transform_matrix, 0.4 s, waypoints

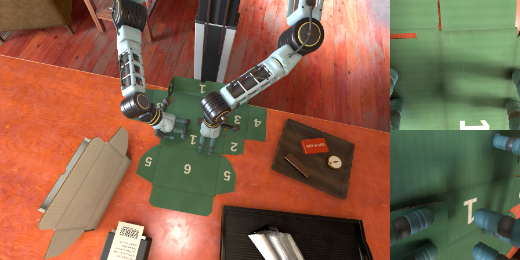R 555 -19 23, -3 61 -79, -4 79 61, 32, tips 19 -25 109, 19 24 109, -19 24 109, -19 -24 109. L 534 79 14, 0 0 -100, 100 0 0, 112, tips 19 66 131, 19 -66 131, -19 -66 131, -19 66 131. Base. Camera 826 76 744, -38 -7 -92, -22 98 2
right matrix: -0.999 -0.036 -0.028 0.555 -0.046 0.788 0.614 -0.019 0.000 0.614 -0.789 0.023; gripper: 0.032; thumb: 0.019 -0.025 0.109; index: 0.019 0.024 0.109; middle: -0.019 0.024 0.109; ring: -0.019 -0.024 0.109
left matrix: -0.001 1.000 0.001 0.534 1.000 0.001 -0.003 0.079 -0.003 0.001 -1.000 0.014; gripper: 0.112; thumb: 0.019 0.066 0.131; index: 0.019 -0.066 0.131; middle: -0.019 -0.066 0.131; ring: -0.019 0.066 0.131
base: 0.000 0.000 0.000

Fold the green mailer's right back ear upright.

right matrix: -0.999 -0.035 -0.028 0.557 -0.045 0.788 0.614 -0.020 0.000 0.614 -0.789 0.024; gripper: 0.038; thumb: 0.019 -0.029 0.112; index: 0.019 0.028 0.112; middle: -0.019 0.028 0.112; ring: -0.019 -0.028 0.112
left matrix: -0.001 1.000 0.002 0.534 1.000 0.001 0.003 0.080 0.003 0.002 -1.000 0.003; gripper: 0.101; thumb: 0.019 0.057 0.132; index: 0.019 -0.053 0.133; middle: -0.019 -0.055 0.132; ring: -0.019 0.055 0.133
